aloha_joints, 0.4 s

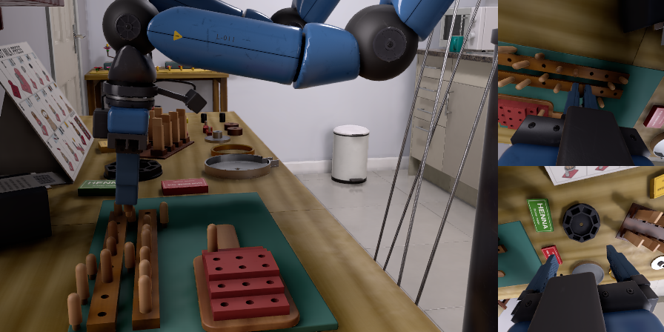R joints 5 27 87 0 -114 -5, 583 -262 165, 0 0 -100, 0 -100 0, 94. L joints -8 26 75 0 -95 7, 605 141 87, 9 0 -100, -2 -100 0, 11. Torso joints 716. Base. Camera 569 869 316, -18 -95 -26, -98 18 0
[-0.144, 0.446, 1.307, -0.009, -1.660, 0.119, 0.12, 0.090, 0.475, 1.512, 0.000, -1.988, -0.090, 1.00, 0.716, 0.000, 0.000, 0.000]

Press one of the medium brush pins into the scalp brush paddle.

[-0.010, 0.264, 1.632, 0.002, -1.809, -0.012, 0.00, 0.091, 0.475, 1.512, 0.000, -1.988, -0.090, 1.00, 0.716, 0.000, 0.000, 0.000]
